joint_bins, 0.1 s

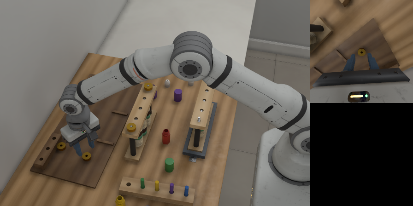R joints -9 52 75 0 54 -139, 709 98 65, -1 0 -100, 54 84 0, 38. Torso joints 509. Base. Camera 274 777 1082, 19 -66 -72, -96 -27 -1

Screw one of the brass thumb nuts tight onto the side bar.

128 129 128 128 126 130 88 128 128 128 128
